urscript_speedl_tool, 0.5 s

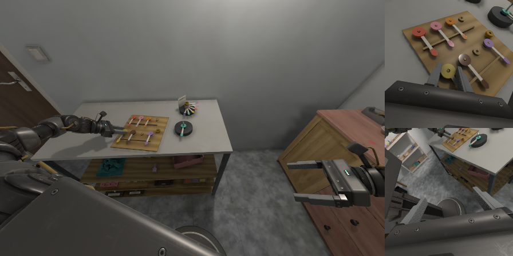R 307 382 156, -79 56 24, 43 24 87, 110. L -441 598 562, 59 66 47, 62 0 -78, 34. Camera 629, 0 72 70, 100 0 0

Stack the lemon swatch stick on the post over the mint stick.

speedl(in_tool([0.000, 0.000, 0.000, 0.00, 0.00, 0.00]), a=5) # right
rq_move(0) # right
speedl(in_tool([0.151, 0.061, -0.006, 0.00, 0.00, 0.00]), a=5) # left
rq_move(184) # left
